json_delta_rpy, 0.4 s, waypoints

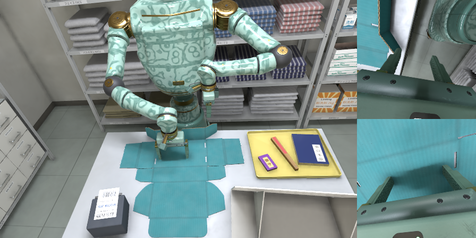R 497 -25 16, 10 0 -100, 1 -100 0, 110. L 302 140 102, 3 -3 -100, -100 -2 -3, 65. Base. Camera 1160 119 827, -74 -11 -66, -4 99 -11

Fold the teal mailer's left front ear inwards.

{"right": {"position": {"x": -1.3, "y": -0.9, "z": -7.9}, "rotation": {"roll": -1.3, "pitch": 0.3, "yaw": 0.5}}, "left": {"position": {"x": -16.8, "y": 11.6, "z": -3.0}, "rotation": {"roll": 0.7, "pitch": 0.8, "yaw": -0.1}}, "base": {"forward": 0.1, "left": 0.4, "turn_left": 0.0}}
